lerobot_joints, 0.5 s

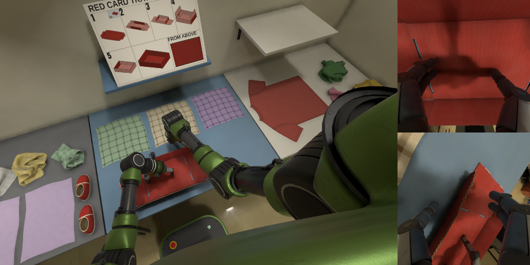R joints -13 16 69 5 -75 155, 506 -140 44, -39 -30 -87, -69 -54 49, 94, tips 0 -57 146, 12 54 146, -12 54 146. L joints -19 1 83 40 -79 93, 427 29 18, 0 1 -100, -17 -98 -1, 100, tips 0 59 146, 12 -58 147, -12 -58 147. Torso joints 750. Base. Camera 90 -27 940, 46 -21 -86, -41 -91 0
{"right_j1.pos": -13.3, "right_j2.pos": 16.0, "right_j3.pos": 68.7, "right_j4.pos": 4.7, "right_j5.pos": -75.1, "right_j6.pos": 154.7, "right_grip.pos": 74, "right_thumb_x.pos": 0.0, "right_thumb_y.pos": -56.9, "right_thumb_z.pos": 145.8, "right_index_x.pos": 11.5, "right_index_y.pos": 53.8, "right_index_z.pos": 146.3, "right_middle_x.pos": -11.5, "right_middle_y.pos": 53.8, "right_middle_z.pos": 146.3, "left_j1.pos": -19.1, "left_j2.pos": 1.0, "left_j3.pos": 82.5, "left_j4.pos": 39.8, "left_j5.pos": -79.2, "left_j6.pos": 92.9, "left_grip.pos": 80, "left_thumb_x.pos": 0.0, "left_thumb_y.pos": 59.4, "left_thumb_z.pos": 145.6, "left_index_x.pos": 11.5, "left_index_y.pos": -58.2, "left_index_z.pos": 146.6, "left_middle_x.pos": -11.5, "left_middle_y.pos": -57.9, "left_middle_z.pos": 146.6, "t1.pos": 750.0, "forward.pos": 0.0, "left.pos": 0.0, "turn_left.pos": 0.0}

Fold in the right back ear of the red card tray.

{"right_j1.pos": -10.3, "right_j2.pos": 14.2, "right_j3.pos": 74.3, "right_j4.pos": 8.7, "right_j5.pos": -80.4, "right_j6.pos": 132.2, "right_grip.pos": 79, "right_thumb_x.pos": 0.0, "right_thumb_y.pos": -59.2, "right_thumb_z.pos": 145.7, "right_index_x.pos": 11.5, "right_index_y.pos": 57.6, "right_index_z.pos": 146.2, "right_middle_x.pos": -11.5, "right_middle_y.pos": 57.6, "right_middle_z.pos": 146.2, "left_j1.pos": -18.8, "left_j2.pos": 1.3, "left_j3.pos": 80.3, "left_j4.pos": 40.5, "left_j5.pos": -78.0, "left_j6.pos": 91.4, "left_grip.pos": 68, "left_thumb_x.pos": 0.0, "left_thumb_y.pos": 57.4, "left_thumb_z.pos": 146.6, "left_index_x.pos": 11.5, "left_index_y.pos": -51.3, "left_index_z.pos": 148.5, "left_middle_x.pos": -11.5, "left_middle_y.pos": -57.7, "left_middle_z.pos": 146.9, "t1.pos": 748.9, "forward.pos": 0.0, "left.pos": 0.0, "turn_left.pos": 0.0}
